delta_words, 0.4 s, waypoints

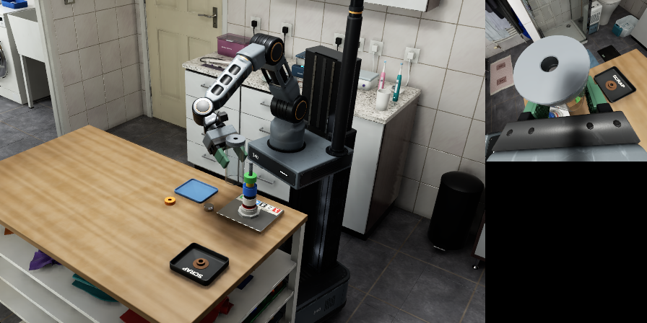R -7 730 1313, 53 50 -69, -79 0 -61, 57. Base. Camera 1001, 1 49 87, 100 -3 0

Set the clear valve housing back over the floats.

R right 52 up 37 away 85 cw 5 close 8 B500500500
